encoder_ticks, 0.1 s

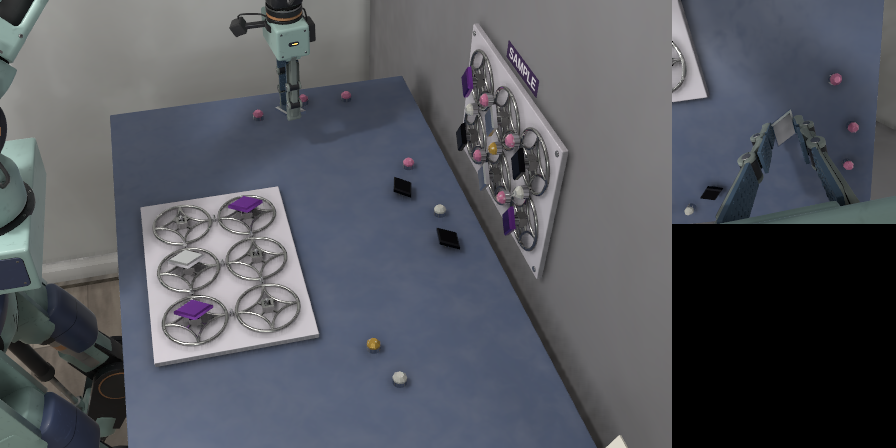R joints -51 51 -33 80 31 57 3, 535 300 95, 1 1 -100, -13 99 1, 31. Torso joints 381. Base. Camera 339 -1037 1010, 15 73 -67, 98 -22 -1
1464,2632,1667,2962,2401,2698,2085,31,381,0,0,2048

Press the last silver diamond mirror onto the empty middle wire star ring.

1480,2568,1663,3088,2392,2646,1968,28,381,0,0,2048
